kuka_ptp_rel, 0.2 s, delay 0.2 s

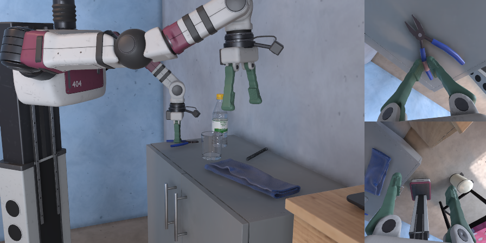R joints 87 13 36 -164 115 -149, 595 -85 305, 9 -3 -100, -30 -95 0, 100. L joints -47 85 85 -83 46 -6, 164 538 24, 0 0 -100, 31 -95 0, 9. Torso joints 763. Camera 825 -977 457, -38 90 -21, 92 39 0

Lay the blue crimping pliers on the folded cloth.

R: PTP_REL {A1 -0.05, A2 -0.12, A3 0.34, A4 -0.06, A5 0.24, A6 0.16}
L: PTP_REL {A1 0.52, A2 5.29, A3 4.63, A4 3.72, A5 1.17, A6 0.38}
L: GRIP(4.3)
